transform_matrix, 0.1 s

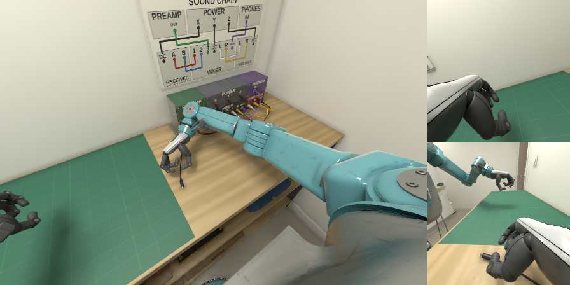R 486 -117 40, -67 17 -73, 25 97 0, 12, tips 18 28 106, 17 66 108, 6 43 74. L 525 242 119, 38 -28 -88, -90 -32 -29, 12, tips 17 -28 107, 17 -66 108, 6 -44 74. Base. Head -33 45. Camera 150 -44 510, 59 -39 -71, -55 -84 0
right matrix: -0.702 0.254 -0.665 0.486 0.185 0.967 0.174 -0.117 0.688 0.000 -0.726 0.040; gripper: 0.012; thumb: 0.018 0.028 0.106; index: 0.017 0.066 0.108; middle: 0.006 0.043 0.074
left matrix: 0.198 -0.903 0.382 0.525 -0.905 -0.318 -0.282 0.242 0.376 -0.290 -0.880 0.119; gripper: 0.012; thumb: 0.017 -0.028 0.107; index: 0.017 -0.066 0.108; middle: 0.006 -0.044 0.074
base: 0.000 0.000 0.000
head: -0.577 0.785

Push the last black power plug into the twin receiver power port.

right matrix: -0.704 0.258 -0.662 0.477 0.190 0.966 0.175 -0.116 0.685 -0.002 -0.729 0.039; middle: 0.006 0.044 0.074
head: -0.579 0.785
